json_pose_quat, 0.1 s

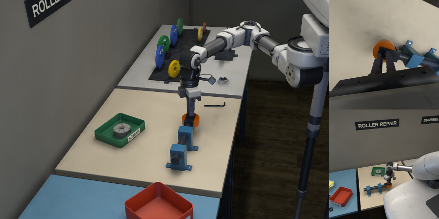R 638 -73 105, 0 2 -100, -29 96 1, 11. Base. Camera 674 1361 984, 4 -86 -52, -100 -2 -5
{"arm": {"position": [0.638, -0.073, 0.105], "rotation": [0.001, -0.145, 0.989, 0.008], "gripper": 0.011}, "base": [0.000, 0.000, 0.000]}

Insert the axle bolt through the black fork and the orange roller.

{"arm": {"position": [0.638, -0.073, 0.104], "rotation": [0.003, 0.106, 0.994, 0.007], "gripper": 0.000}}
